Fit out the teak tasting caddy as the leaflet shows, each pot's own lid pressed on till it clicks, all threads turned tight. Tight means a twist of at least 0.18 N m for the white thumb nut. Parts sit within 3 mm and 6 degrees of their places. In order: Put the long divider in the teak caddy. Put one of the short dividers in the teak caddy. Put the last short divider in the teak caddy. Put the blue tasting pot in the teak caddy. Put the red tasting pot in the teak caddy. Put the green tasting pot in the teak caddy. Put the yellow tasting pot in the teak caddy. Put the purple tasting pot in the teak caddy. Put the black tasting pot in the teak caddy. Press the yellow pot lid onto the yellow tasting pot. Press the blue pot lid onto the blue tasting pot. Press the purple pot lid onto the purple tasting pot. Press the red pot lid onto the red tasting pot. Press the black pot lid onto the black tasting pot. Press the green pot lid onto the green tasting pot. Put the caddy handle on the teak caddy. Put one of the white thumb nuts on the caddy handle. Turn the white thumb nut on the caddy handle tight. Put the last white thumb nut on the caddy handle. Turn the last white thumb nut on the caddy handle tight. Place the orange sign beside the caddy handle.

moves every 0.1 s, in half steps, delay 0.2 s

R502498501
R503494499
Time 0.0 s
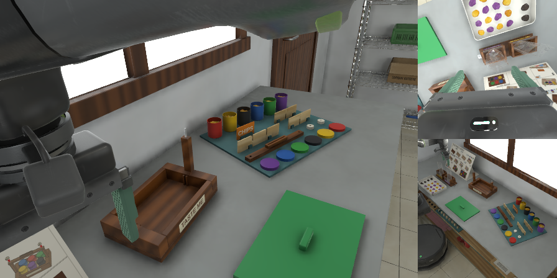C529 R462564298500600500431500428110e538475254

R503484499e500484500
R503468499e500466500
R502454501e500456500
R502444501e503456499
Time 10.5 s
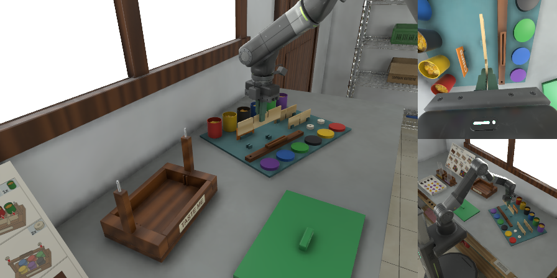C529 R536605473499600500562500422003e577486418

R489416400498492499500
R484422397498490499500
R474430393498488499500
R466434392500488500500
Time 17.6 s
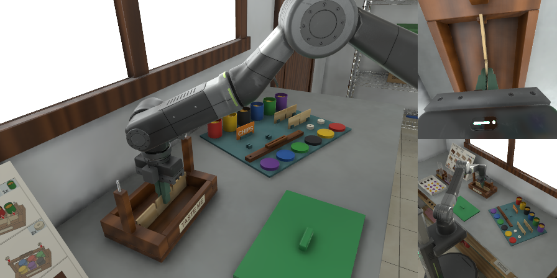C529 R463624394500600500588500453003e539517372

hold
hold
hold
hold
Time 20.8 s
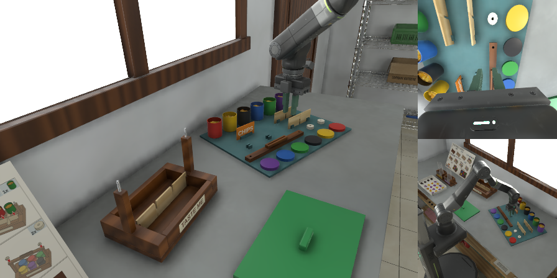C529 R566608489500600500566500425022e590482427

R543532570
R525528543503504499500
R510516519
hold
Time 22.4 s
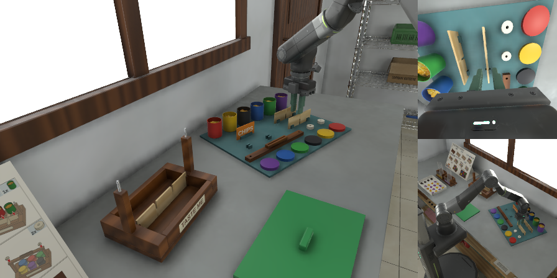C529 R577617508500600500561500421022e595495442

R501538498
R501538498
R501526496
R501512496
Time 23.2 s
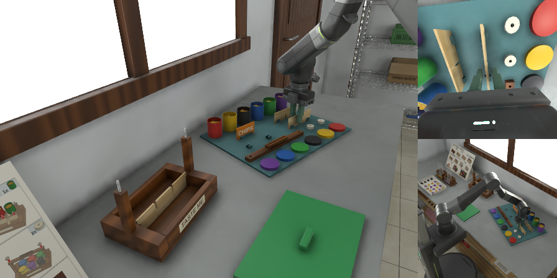C529 R577627508500600500561500421022e594501446

hold
hold
hold
hold
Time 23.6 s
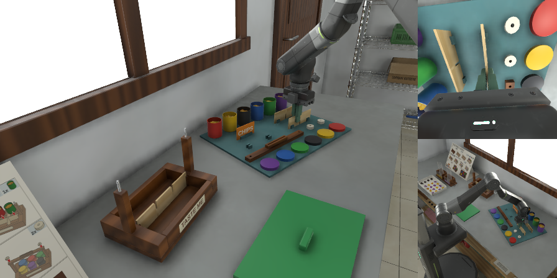C529 R577627508500600500561500421003e594501446

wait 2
R501478498
R498460493
R487452476500504500500
R474452455500510500500
R457450430500516500500
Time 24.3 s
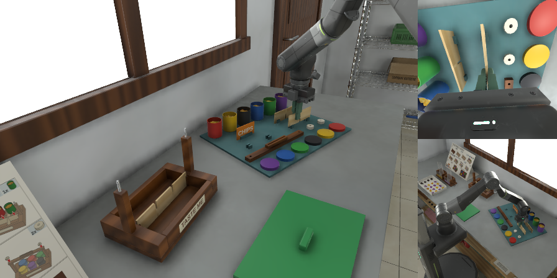C529 R577623508500600500561500421003e594498444

R447448411500520500500
R438448401500522500500
R433450397500524500500
R430454399498524499500
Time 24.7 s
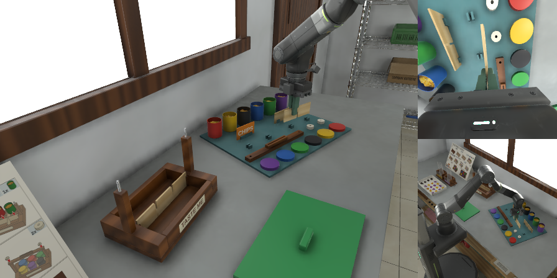C529 R567611492500600501550500413003e590484429

R427458400497524501500
R425460401499522502500
R423460400500522500500
R420464403500522500500
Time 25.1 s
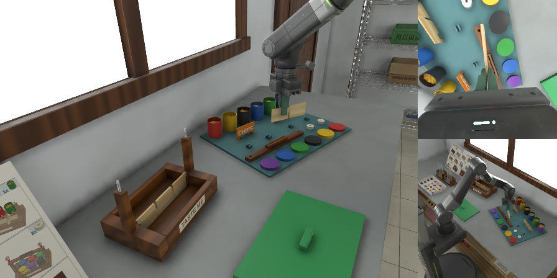C529 R553602473500600500535500406003e587478417

R417466405499524502500
R414468408499524502500
R413470410498522499500
R411474411498522499500
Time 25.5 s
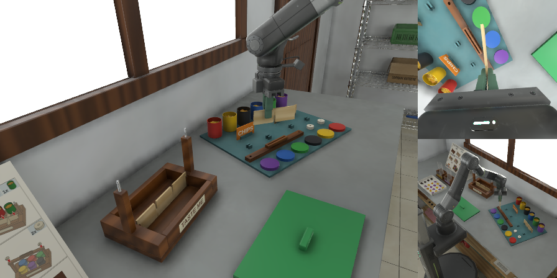C529 R536595452500600501519501402003e582472402

R408476412499524502500
R406478413499524502500
R404480417499524502500
R401484420500524500500
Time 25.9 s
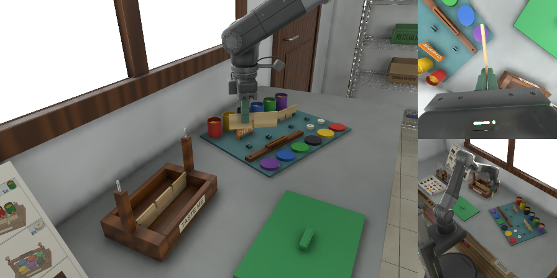C529 R513588430500600501499501400003e574474388

R399490421500522500500
R396496423499522502500
R397502425499524502500
R396510429499526502500
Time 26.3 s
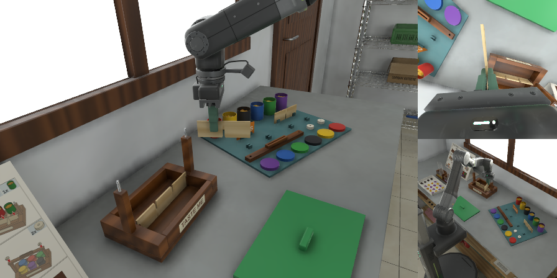C529 R494586415501600501484501401003e566479381

R394520433499524502500
R399538438499524502500
R407556446499522502500
R429572460499518502500
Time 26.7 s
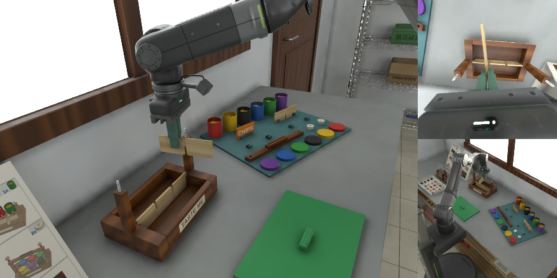C529 R471588399501600501466501406003e552493374

R452582474499512502500
R476572489
R492554497
R502526501
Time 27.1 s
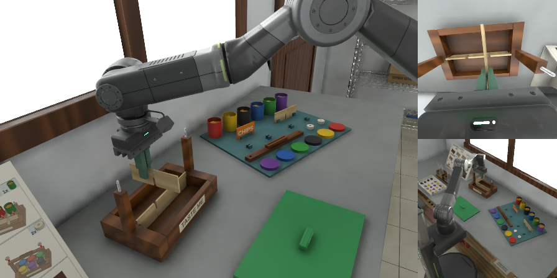C529 R454605389501600500453501412003e539517369

R504508499
hold
R502498501
hold
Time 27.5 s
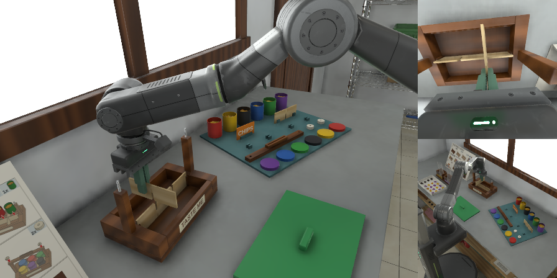C529 R453611389500600500453500412003e538519369

hold
R504502501
R504506501
R504510501501500503500
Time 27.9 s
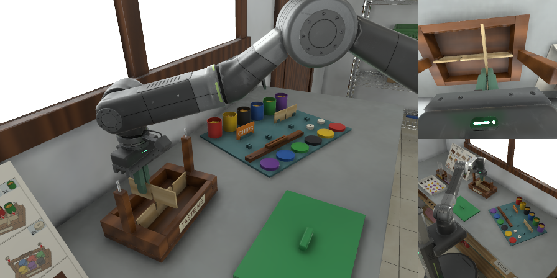C529 R453611389500600500453500412003e538520369

R504508501504500508500
R503508499
R503508499
R504506501
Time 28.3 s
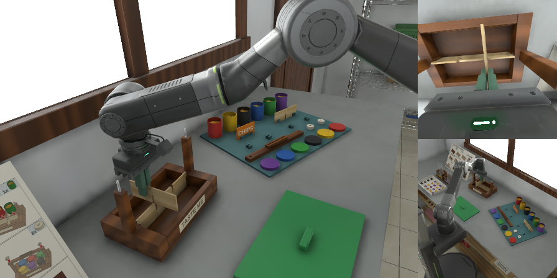C529 R453613389497600502453500412003e538518368

R506502500
R504502499499500497500
R502506501496500494500
R502510501
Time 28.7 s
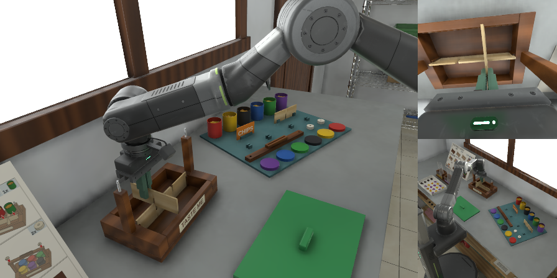C529 R454615389497600502453500412003e538518368

R502508501499500497500
R502508501
R502510501
R502510501
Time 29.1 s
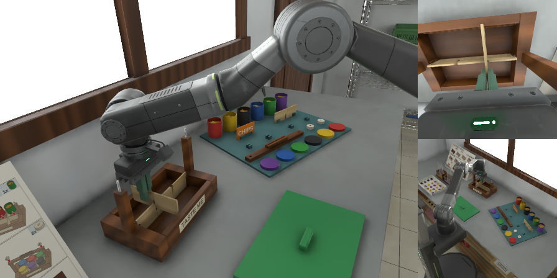C529 R453617389500600500453500412003e537523369

R502508501
R502508501
R502508501
R502510501
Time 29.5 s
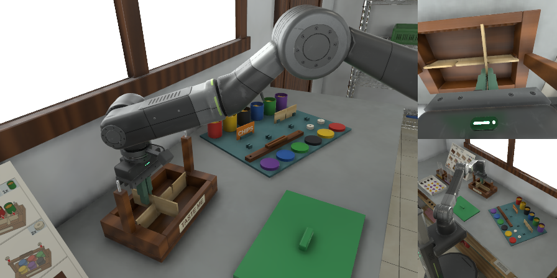C529 R453619389501600500453500412003e536524369

R504510501
R504510499
R503508499
R502508501
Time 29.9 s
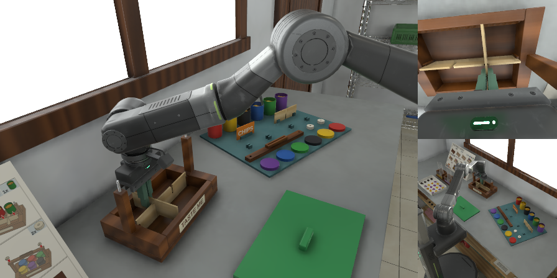C529 R453622389500600500453500412003e536526369

R502508501
R504506501
hold
hold
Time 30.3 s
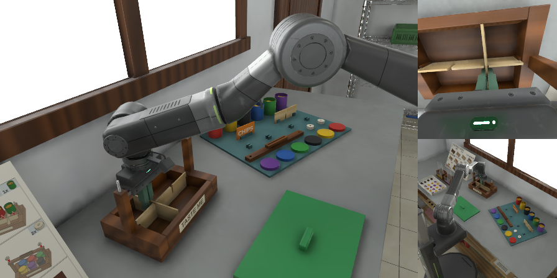C529 R453624389500600500453500412003e535527369

R502502501500500500513
hold
hold
hold
hold
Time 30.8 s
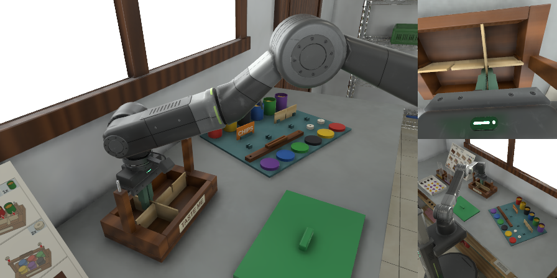C529 R453624389500600500453500412011e535528369

R504496499
hold
hold
hold
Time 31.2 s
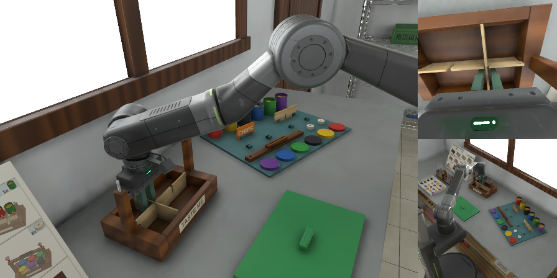C529 R453625389500600500453500412016e535527369

hold
hold
R503496503
R505496504
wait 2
R502476501
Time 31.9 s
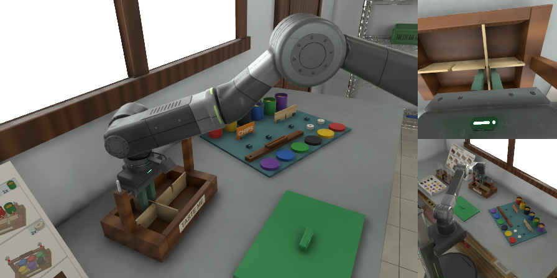C529 R454625389501600500453500412016e535527369

R504448501
R511420506
R522404514500498500500
R545402529500492500500
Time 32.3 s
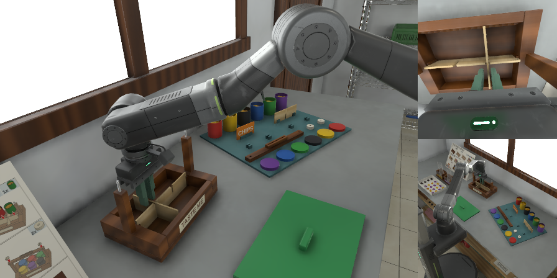C529 R454615390500600500453500412016e538520369

R567410545500484500506
R585426560500480500500
R593442567500478500500
R597458573500478500500
